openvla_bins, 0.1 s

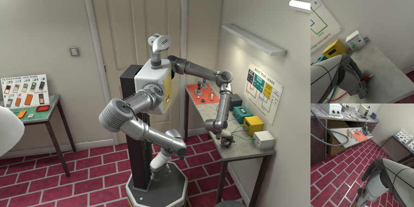R 36 380 1108, 21 80 56, -90 38 -21, 11, tips 17 31 122, 18 70 124, 7 47 80, -11 43 71. L 500 301 1523, 11 85 52, -97 20 -13, 0, tips 18 -40 121, 19 -62 123, 7 -47 75, -11 -44 67. Base. Camera 1894, -5 -84 -53

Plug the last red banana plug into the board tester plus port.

128 128 128 128 128 128 28 128 128 128 128 128 128 128 128 128 128 128 128 128 128 128 128 128 128 0 128 125 127 128 130 127 128 128 126 128 127 126 128 128 128
